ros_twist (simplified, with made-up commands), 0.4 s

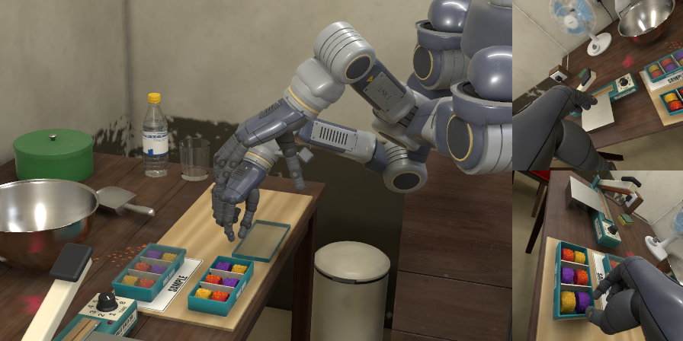R 462 -144 96, 5 9 -99, 66 75 10, 3, tips 15 33 124, 16 60 125, 7 43 75, -10 40 66, -21 39 59. L 401 136 326, 0 0 -100, -100 0 0, 96, tips 15 12 123, 21 -106 124, 4 -106 125, -13 -107 122, -28 -104 102. Camera 340 1257 793, 6 -93 -37, -100 -7 2

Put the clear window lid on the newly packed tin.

right_twist: {linear: {x: -0.053, y: -0.170, z: -0.012}, angular: {x: -0.06, y: 0.10, z: -1.12}}
right_gripper: {position: 0.003}
right_thumb: {thumb_x: 0.000, thumb_y: 0.000, thumb_z: 0.000}
right_index: {index_x: 0.000, index_y: 0.000, index_z: 0.000}
right_middle: {middle_x: 0.000, middle_y: 0.000, middle_z: 0.000}
right_ring: {ring_x: 0.000, ring_y: 0.000, ring_z: 0.000}
right_little: {little_x: 0.000, little_y: 0.000, little_z: 0.000}
left_twist: {linear: {x: 0.000, y: 0.000, z: 0.000}, angular: {x: 0.00, y: 0.00, z: 0.00}}
left_gripper: {position: 0.096}
left_thumb: {thumb_x: 0.000, thumb_y: 0.000, thumb_z: 0.000}
left_index: {index_x: 0.000, index_y: 0.000, index_z: 0.000}
left_middle: {middle_x: 0.000, middle_y: 0.000, middle_z: 0.000}
left_ring: {ring_x: 0.000, ring_y: 0.000, ring_z: 0.000}
left_little: {little_x: 0.000, little_y: 0.000, little_z: 0.000}
